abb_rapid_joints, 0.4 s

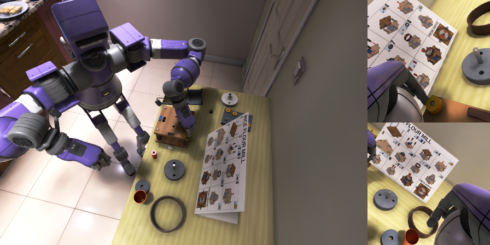R joints 137 69 -79 114 102 -77 12, 458 -214 1163, 0 0 -100, 80 61 0, 28, tips 15 17 124, 15 76 125, 6 44 74, -10 40 66. L joints 108 59 -83 129 52 -78 67, 479 160 974, 0 1 -100, -99 10 0, 26, tips 15 -19 124, 13 -77 126, 6 -43 74, -10 -40 66. Torso joints 421. Base. Camera 830 -182 1786, -40 38 -83, 68 74 1
T_ROB_R: MoveAbsJ [136.6,68.8,-79.2,114.2,101.9,-77.1,12.2], vmax, fine, tool0;
T_ROB_R: g_MoveTo 27.9;
T_ROB_R: Set_thumb [14.9,17.2,124.3];
T_ROB_R: Set_index [15.2,76.4,125.3];
T_ROB_R: Set_middle [6.3,43.8,73.9];
T_ROB_R: Set_ring [-9.8,40.4,65.8];
T_ROB_L: MoveAbsJ [108.0,58.7,-82.8,129.3,52.3,-77.6,67.1], vmax, fine, tool0;
T_ROB_L: g_MoveTo 25.8;
T_ROB_L: Set_thumb [14.9,-19.2,124.0];
T_ROB_L: Set_index [13.5,-76.7,125.5];
T_ROB_L: Set_middle [6.4,-43.5,74.1];
T_ROB_L: Set_ring [-9.9,-40.0,65.5];
Set_torso [421.0];
Set_base [0.0,0.0,0.0];

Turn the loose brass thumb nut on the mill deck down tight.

T_ROB_R: MoveAbsJ [136.7,68.9,-79.2,114.3,101.9,-77.1,12.2], vmax, fine, tool0;
T_ROB_R: Set_thumb [15.0,17.1,124.3];
T_ROB_R: Set_middle [6.3,43.8,73.6];
T_ROB_R: Set_ring [-9.8,40.4,65.9];
T_ROB_L: MoveAbsJ [108.0,57.7,-82.8,129.4,52.2,-77.8,67.6], vmax, fine, tool0;
T_ROB_L: g_MoveTo 22.7;
T_ROB_L: Set_thumb [14.9,-19.4,124.0];
T_ROB_L: Set_index [16.5,-70.4,124.6];
T_ROB_L: Set_middle [6.3,-43.6,73.6];
T_ROB_L: Set_ring [-10.2,-40.3,65.3];
Set_base [0.0,-0.1,0.0];
